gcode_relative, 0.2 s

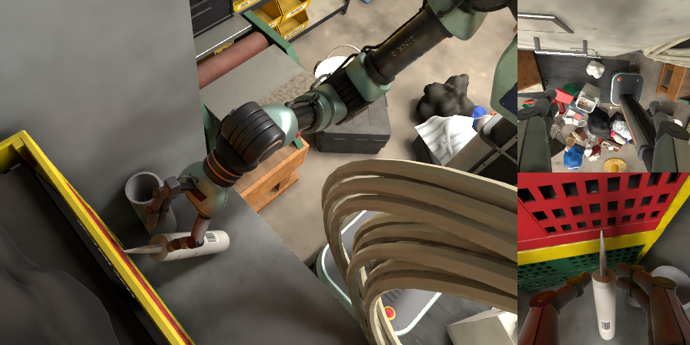R 633 -355 1052, 71 -10 -70, -14 -99 0, 34, tips 0 -26 146, 12 25 146, -12 25 147. L 319 318 1213, -1 1 -100, 1 -100 -1, 126, tips 0 75 145, 12 -74 147, -12 -74 147. Camera 684 -121 1675, -35 -31 -89, -74 67 6

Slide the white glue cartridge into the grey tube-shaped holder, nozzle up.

T1 G91 G1 X13.3 Y-1.4 Z-13.1 A0.0 B0.5 C0.3 S33.7
